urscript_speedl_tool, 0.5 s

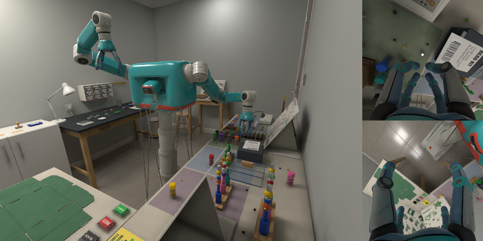R -365 -21 918, 0 100 0, 85 0 -53, 126, tips 0 -73 123, 72 0 123, 0 72 123, -72 0 123. L 369 386 955, -7 99 -11, 61 -5 -79, 20, tips 0 17 123, 16 0 123, 0 -16 123, -17 0 123. Base. Camera 496, -1 29 96, 100 5 0

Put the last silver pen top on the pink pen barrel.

speedl(in_tool([0.000, 0.000, 0.000, 0.00, 0.00, 0.00]), a=5) # right
rq_move(0) # right
set_thumb([0.000, 0.000, 0.000]) # right
set_index([0.000, 0.000, 0.000]) # right
set_middle([0.000, 0.000, 0.000]) # right
set_ring([0.000, 0.000, 0.000]) # right
speedl(in_tool([0.016, -0.007, 0.116, 0.00, 0.00, -0.01]), a=5) # left
rq_move(215) # left
set_thumb([0.000, 0.000, 0.000]) # left
set_index([0.000, 0.000, 0.000]) # left
set_middle([0.000, 0.000, 0.000]) # left
set_ring([0.000, 0.000, 0.000]) # left
set_base([0.000, 0.000, 0.000])
